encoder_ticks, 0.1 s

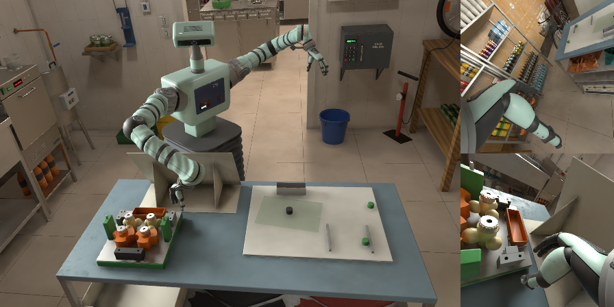R joints 79 78 -93 78 -116 128 -19, 402 -473 103, 4 -17 -98, -98 18 -7, 48, tips 13 9 105, 20 69 105, 5 70 105. L joints -30 92 61 111 123 -95 46, 360 471 330, 0 0 -100, -100 0 0, 81, tips 13 10 103, 18 -89 104, 3 -89 105. Torso joints 300. Base. Camera 1388 -1045 1003, -64 56 -53, 69 71 -9
2950,2934,991,2934,729,3499,1835,48,13,9,105,20,69,105,5,70,105,1706,3096,2748,3313,3449,968,2569,81,13,10,103,18,-89,104,3,-89,105,300,0,0,2048

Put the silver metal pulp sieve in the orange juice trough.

2988,2873,963,2901,698,3512,1754,48,13,9,105,20,69,105,5,70,105,1706,3096,2748,3313,3449,968,2569,81,13,10,103,18,-89,104,3,-89,105,300,0,0,2048
